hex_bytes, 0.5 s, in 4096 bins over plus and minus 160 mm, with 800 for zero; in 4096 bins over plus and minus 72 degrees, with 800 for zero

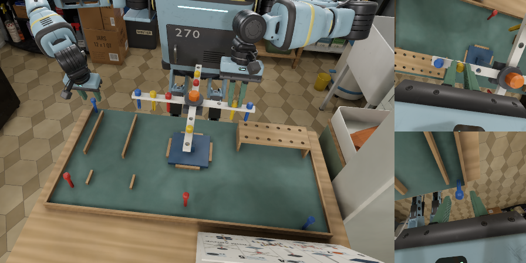R -350 696 762, 2 96 26, -100 0 8, 42. L 144 520 581, -2 96 -27, -100 0 8, 17. Base. Camera 1630, 5 75 66, 100 -7 0

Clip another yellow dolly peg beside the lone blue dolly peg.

80080084A8098077FFEA480E8007B780080D7FCAF8800800800
